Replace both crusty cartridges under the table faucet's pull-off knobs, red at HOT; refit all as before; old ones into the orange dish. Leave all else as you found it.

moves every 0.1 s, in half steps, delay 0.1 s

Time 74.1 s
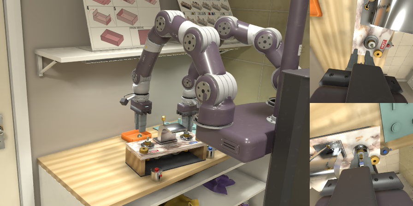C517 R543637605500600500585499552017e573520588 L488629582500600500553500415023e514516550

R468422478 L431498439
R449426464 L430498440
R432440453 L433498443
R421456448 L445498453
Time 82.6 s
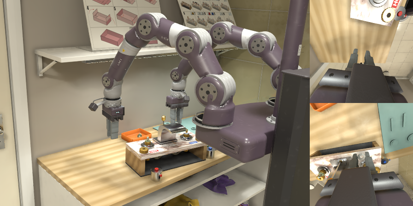C517 R532634621500600500585500553024e571526595 L463629562500600500553500415023e500518538

B506465513
B508453516
B509445518
B510443520
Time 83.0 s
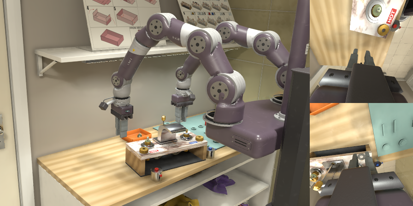C517 R540634630500600500583500556024e579526604 L473629569500600500556500417023e510518545

B510445519
B508451517
B506461514
B504475509
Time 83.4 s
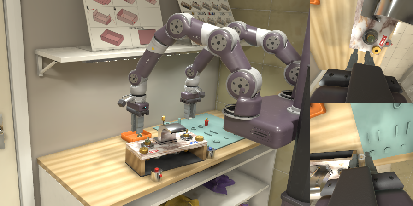C517 R550634644500600500579500561024e590526620 L488629579500600500561500421023e525518557

B502489504
hold
hold
hold
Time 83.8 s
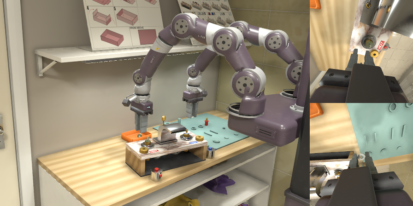C517 R552634646500600500579500562024e594526625 L490629580500600500562500421023e529518560

hold
hold
hold
hold
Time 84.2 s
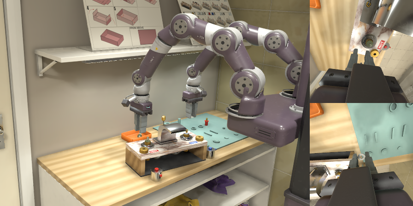C517 R552634646500600500579500562024e593526625 L490629580500600500562500421023e529518560

hold
hold
R508500512 L520500496500506500500
R515504529 L538502496500512500500
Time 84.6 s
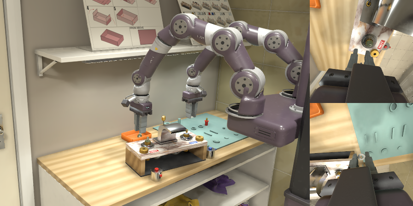C517 R552634646500600500579500562024e593526625 L490629580500600500561500421023e529518560

R526508553500502500500 L544500495500514500500
R534512574500504500500 L541502493500512500500
R538514585500504500500 L525500495500508500500
R538516588502504501500
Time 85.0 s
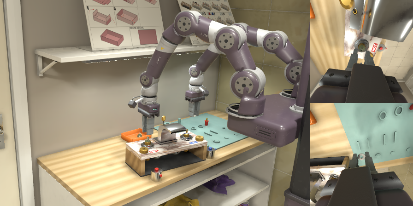C517 R557637659500600499580500560024e596528632 L498630579500600500554500416023e533516560

R540516589502504501500
R541516590503504500500 L503500500
R541514590503504500500
R540514589500504500500
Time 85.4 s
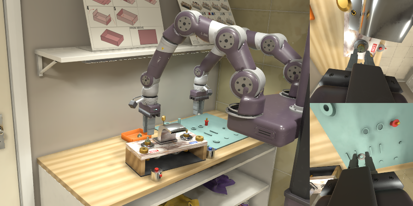C517 R565640679500600500582500558024e601534643 L498630579500600500553500415023e533516560

R540516589500504500500
R541516590503504500500
R540516589503504500500
R538518585503504500500
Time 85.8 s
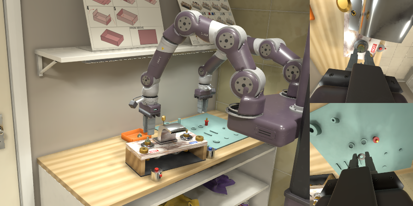C517 R574644699500600499583500555024e606543654 L499630579500600500553500415023e533516560

R531530568503504500500
R522542548
R512536523502502501500
R505522507
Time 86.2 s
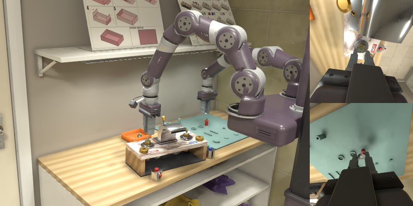C517 R580652712500600499585500553024e611558661 L499630579500600500553500415023e533516560

R501510498
hold
hold
L501498498
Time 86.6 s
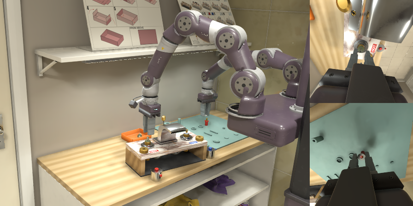C517 R580654713500600500585500553024e611561662 L499630579500600500553500415023e533516560

hold
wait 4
R506500492 L501516498
R512502486 L498534499
R514504483 L498538499
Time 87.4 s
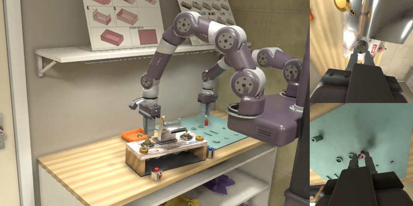C517 R581654712500600500585500553024e611560662 L499633579500600500553500415023e532517560

R514504483 L501530498
R510502488 L501516498
R505500494
R501502498
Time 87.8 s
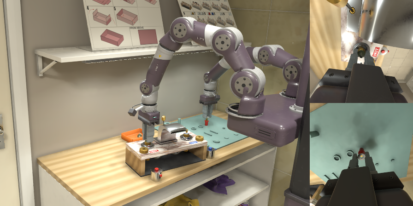C517 R583655709500600500585500553024e612557661 L498638579500600500553500415023e529522562

R501506498
R501510498
R501510498
R501506498
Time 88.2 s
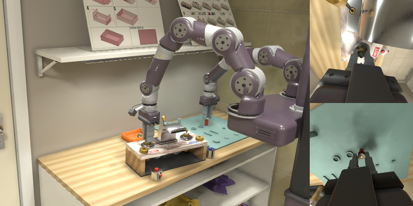C517 R583657709500600500585500553024e612558662 L498638579500600500553500415024e529522562

hold
hold
L503498497500500500483
hold
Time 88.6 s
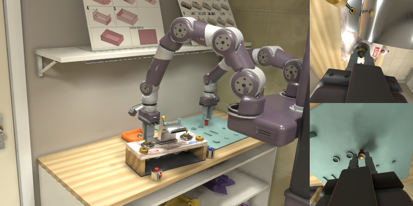C517 R583658709500600500585500553024e612559662 L498638579500600500553500415023e529522562

hold
hold
hold
hold
R501506498 L501492498
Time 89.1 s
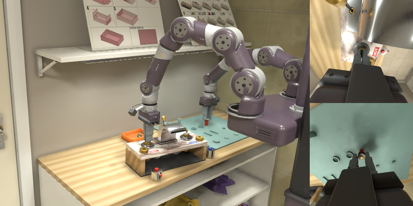C517 R583658709500600500585500553024e612559662 L498638579500600500553500415008e530521562

R501514498 L501480498
R503512497 L502462501502500501500
R504502498500500500504 L500452506503500503500
L493460533506500505500
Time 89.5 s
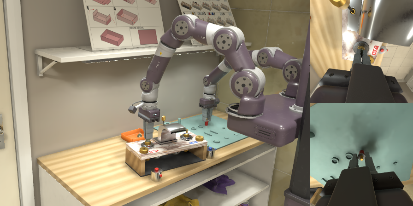C517 R583660709500600500585500553024e612561662 L498634579500600500553500415008e531518561

L481478568509500508500
R500496500 L474506589509500508500
R499492502 L472526597511500509500
R500492500 L473534600511500509500
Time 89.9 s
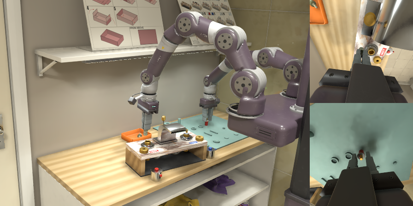C517 R583660709500600500585500553028e612562662 L495630591495600505553507415008e533518565

R503494497500500500479 L474534599512500510500
R503496497 L474534599512500510500
L474534599512500510500
L473534600512500510500
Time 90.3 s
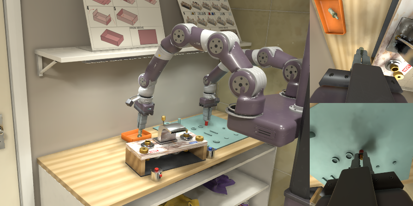C517 R583659709500600500585500553008e612561662 L488637614488599513552517416008e531530576

R501494498 L473534600512500510500
R501478498500500500497 L473536600511500512500
R501460498 L474534596511500512500
R503448497 L478526578511500509500
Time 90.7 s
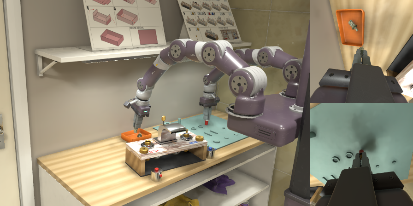C517 R583657710500600500585500553008e612559662 L482645636482596520550526418008e531546586

R503446497 L486518556509500508500
R501464496 L492510528
R501488496500500500500 L498502509
hold
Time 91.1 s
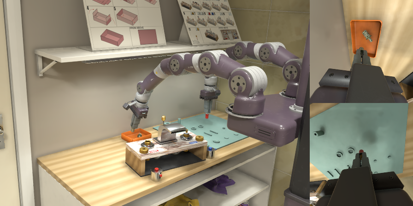C517 R583648709500600500585500553008e612550661 L479650649477594524549533419008e532559591

R501498498
hold
L501498496
hold
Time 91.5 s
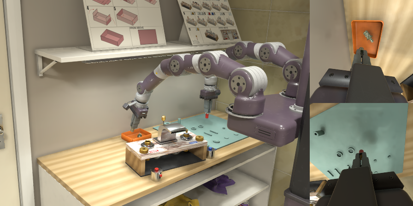C517 R583648710500600500585500553008e612551661 L479650650477594525549534419008e532559591

hold
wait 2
R484492481 L503522497501500498500
R466486466 L501546496
R458484459 L500548497
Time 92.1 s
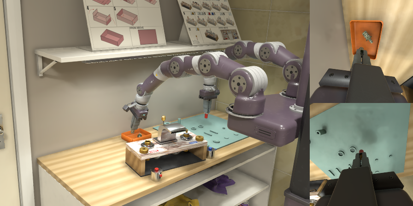C517 R580647707500600500585500553008e612550660 L479654649477594525549533419008e531561591

R461486459 L500534497
R477490475 L503518497
R495494490 L503502497502500501508
hold
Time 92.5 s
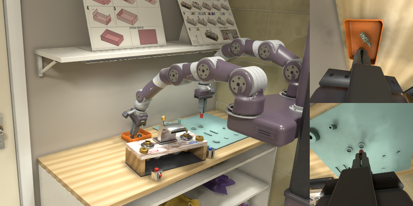C517 R573645701500600500585500553008e607547656 L478660649477594526549534420009e531569591

hold
hold
hold
hold
L503496497
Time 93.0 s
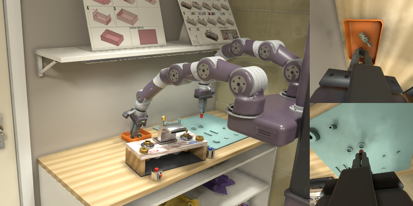C517 R574645701500600500585500553008e607547656 L478660649477594526549534420016e531569590

L508478488498500499500
L512454476495500496500
L520440449488500490500
L526440423480500480500
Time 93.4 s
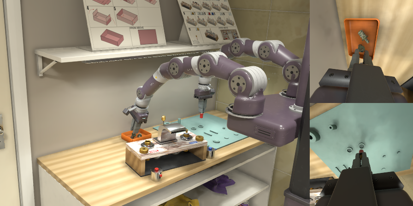C517 R573645701500600500585500553008e607547656 L480654646479595523550531419016e531562590

L524452410475500476500
L523468409474500475500
L518480423476500479500
L515484445482500484500
